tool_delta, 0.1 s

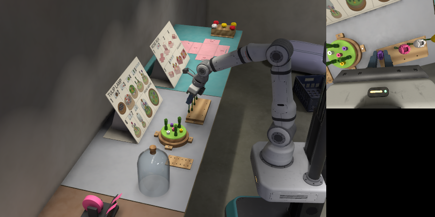R 126 1083 1680, -31 94 16, 47 0 88, 18. Camera 1209, -1 56 83, 100 1 0

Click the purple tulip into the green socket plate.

R516465475500500500498
